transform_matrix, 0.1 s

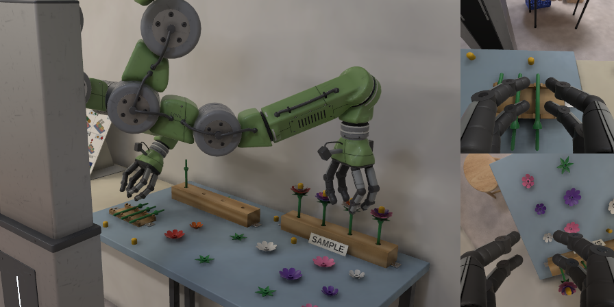R 361 -469 1014, 0 0 -100, 37 93 0, 43, tips 18 -30 147, 18 29 146, -18 29 146, -18 -29 146. L 359 261 856, -72 6 -69, 8 100 0, 19, tips 18 18 147, 18 -18 147, -18 -18 147, -18 18 147. Base. Camera -666 -940 1453, 75 59 -29, 62 -78 1
right matrix: -0.930 0.369 0.001 0.361 0.369 0.930 -0.004 -0.469 -0.002 -0.004 -1.000 1.014; gripper: 0.043; thumb: 0.018 -0.030 0.147; index: 0.018 0.029 0.146; middle: -0.018 0.029 0.146; ring: -0.018 -0.029 0.146
left matrix: -0.691 0.075 -0.719 0.359 0.050 0.997 0.056 0.261 0.721 0.003 -0.693 0.856; gripper: 0.019; thumb: 0.018 0.018 0.147; index: 0.018 -0.018 0.147; middle: -0.018 -0.018 0.147; ring: -0.018 0.018 0.147
base: 0.000 0.000 0.000

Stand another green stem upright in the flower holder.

right matrix: -0.929 0.369 0.002 0.359 0.369 0.929 -0.004 -0.469 -0.003 -0.003 -1.000 1.014; index: 0.018 0.030 0.146; middle: -0.018 0.030 0.146; ring: -0.018 -0.030 0.146
left matrix: -0.694 0.073 -0.716 0.357 0.049 0.997 0.054 0.261 0.718 0.002 -0.696 0.855; thumb: 0.018 0.017 0.147; index: 0.018 -0.017 0.147
